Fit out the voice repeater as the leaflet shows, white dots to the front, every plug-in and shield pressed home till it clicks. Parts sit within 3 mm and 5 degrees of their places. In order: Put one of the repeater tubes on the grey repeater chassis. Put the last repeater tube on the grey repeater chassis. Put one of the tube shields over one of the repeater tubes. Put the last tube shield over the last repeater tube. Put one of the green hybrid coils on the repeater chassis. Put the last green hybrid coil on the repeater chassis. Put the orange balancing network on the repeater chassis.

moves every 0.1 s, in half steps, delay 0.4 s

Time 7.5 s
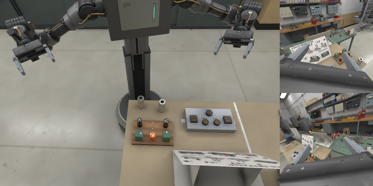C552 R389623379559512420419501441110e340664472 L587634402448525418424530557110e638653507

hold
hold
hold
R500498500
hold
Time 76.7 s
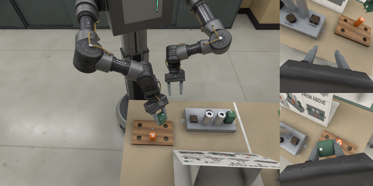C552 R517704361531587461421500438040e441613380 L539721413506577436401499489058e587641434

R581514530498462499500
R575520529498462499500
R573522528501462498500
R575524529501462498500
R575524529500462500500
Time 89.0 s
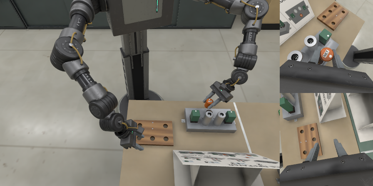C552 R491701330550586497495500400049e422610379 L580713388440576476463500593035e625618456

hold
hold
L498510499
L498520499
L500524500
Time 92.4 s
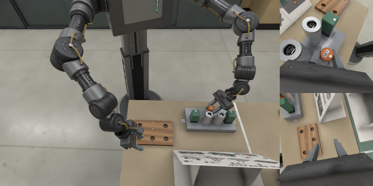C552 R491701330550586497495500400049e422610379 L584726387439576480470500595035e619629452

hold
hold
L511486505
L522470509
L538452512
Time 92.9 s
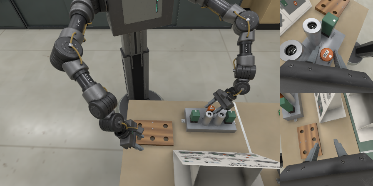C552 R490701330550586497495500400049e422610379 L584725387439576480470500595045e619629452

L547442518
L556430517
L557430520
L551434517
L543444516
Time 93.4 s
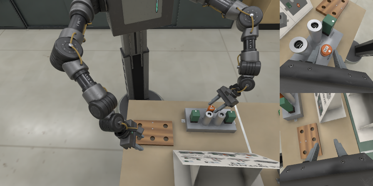C552 R490701330550586498495500400049e422610379 L588720389439577480470500595045e622624455

L532456511
L525470508
L514484504
hold
hold
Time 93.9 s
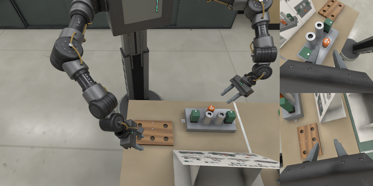C552 R490701330550586497495500400049e422610379 L603703393439577480470500595045e630612462

hold
hold
hold
hold
hold
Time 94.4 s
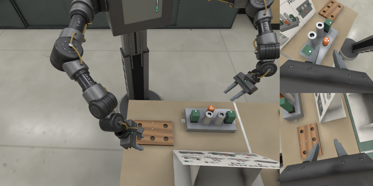C552 R490701330550586497495500400049e422610379 L605700394439576480470500595045e631609463

hold
hold
hold
hold
hold
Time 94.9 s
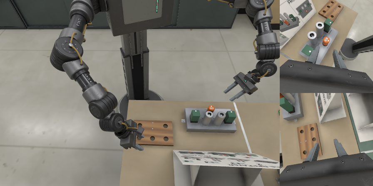C552 R490701330550586497495500400049e422610379 L605700394439576480470500595045e631609463

done
